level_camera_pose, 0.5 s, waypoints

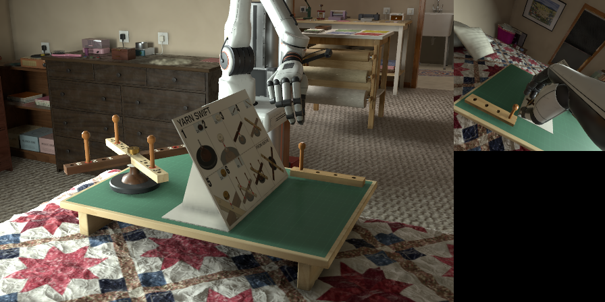R 218 396 1583, 10 94 -33, -39 -27 -88, 35, tips 21 39 177, 33 95 178, 9 95 178, -14 57 93, -30 56 84. Base. Camera 1348, 0 30 95, 100 0 0
R555599646510594467461473412035t500500500i500500500m500500500r500500500l500500500 B500500500

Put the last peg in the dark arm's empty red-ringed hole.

R557617640511594467462473411034t500501500
